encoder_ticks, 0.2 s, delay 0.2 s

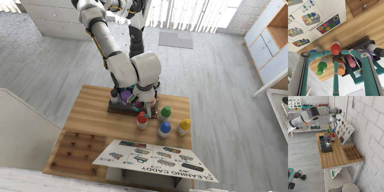R joints -7 120 -17 64 -49 79 8, 444 -692 193, -1 0 -100, -78 63 1, 42, tips 0 -27 199, 24 14 199, -24 14 199. Torso joints 276. Base. Camera 575 -955 782, -24 48 -84, 87 48 3
1971,3418,1851,2781,1489,2943,2134,42,0,-27,199,24,14,199,-24,14,199,276,0,0,2048

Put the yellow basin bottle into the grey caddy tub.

1974,3404,1843,2795,1478,2917,2140,42,0,-27,199,24,14,199,-23,14,199,276,0,0,2048
